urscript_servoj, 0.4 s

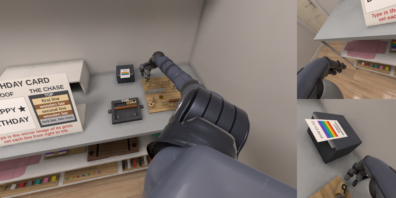R joints 12 54 12 54 56 -52 -15, 478 -707 38, 0 0 -100, 92 -39 0, 21, tips 15 22 124, 15 72 125, 6 43 74, -10 40 66, -22 39 60. L joints 57 46 -70 95 38 -62 54, 611 227 99, 0 0 -100, -100 0 0, 96, tips 15 12 123, 21 -106 124, 4 -106 125, -13 -107 122, -28 -104 102. Torso joints 795. Base. Head -60 48. Camera 89 -69 654, 33 -58 -75, -87 -50 0
servoj([0.2132, 0.9341, 0.2046, 0.9433, 0.9784, -0.8994, -0.2681]) # right
rq_move(199) # right
set_thumb([0.015, 0.022, 0.124]) # right
set_index([0.015, 0.072, 0.125]) # right
set_middle([0.006, 0.043, 0.074]) # right
set_ring([-0.010, 0.040, 0.066]) # right
set_little([-0.022, 0.039, 0.060]) # right
servoj([0.9964, 0.8062, -1.2293, 1.6584, 0.6709, -1.0883, 0.9363]) # left
rq_move(0) # left
set_thumb([0.015, 0.012, 0.123]) # left
set_index([0.021, -0.106, 0.124]) # left
set_middle([0.004, -0.106, 0.125]) # left
set_ring([-0.013, -0.107, 0.122]) # left
set_little([-0.028, -0.104, 0.102]) # left
set_torso([0.795])
set_base([0.000, 0.000, 0.0000])
set_head([-1.0527, 0.8422])

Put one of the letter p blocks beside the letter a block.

servoj([0.2181, 0.9285, 0.2021, 0.9297, 0.9793, -0.8895, -0.2792]) # right
rq_move(204) # right
set_thumb([0.015, 0.024, 0.124]) # right
set_index([0.015, 0.069, 0.125]) # right
set_little([-0.021, 0.039, 0.060]) # right
set_base([0.000, 0.000, -0.0001])
set_head([-1.0515, 0.8423])
